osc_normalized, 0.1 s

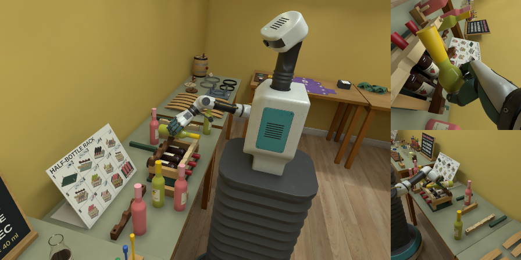R 456 -308 196, 55 0 -83, 16 98 11, 51, tips 16 14 124, 21 79 125, 4 80 126, -12 77 122, -28 87 110. Base. Camera 61 866 902, 21 -85 -48, -96 -27 7

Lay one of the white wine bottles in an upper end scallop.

[-0.013, -0.002, -0.021, -0.061, -0.039, 0.077, 0.26, 0.000, 0.000, 0.000, 0.000, 0.000, 0.000, 0.000, 0.000, 0.000, 0.000, 0.000, 0.000, 0.000, 0.000, 0.000, 0.000, 0.000, 0.000]
